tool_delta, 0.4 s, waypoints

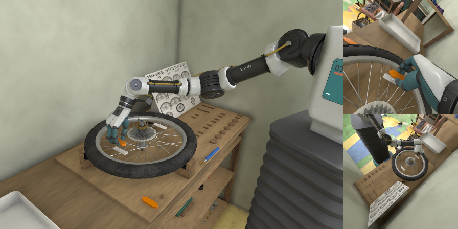R -190 546 836, 0 100 -1, -58 -1 -81, 16, tips 15 32 124, 23 63 125, 6 63 125, -10 42 56, -22 41 51. Base. Camera 1477, 2 45 89, 100 -4 0

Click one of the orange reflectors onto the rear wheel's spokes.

R500497519500500501485t502523491i498487496m499488495r500500500l500500500
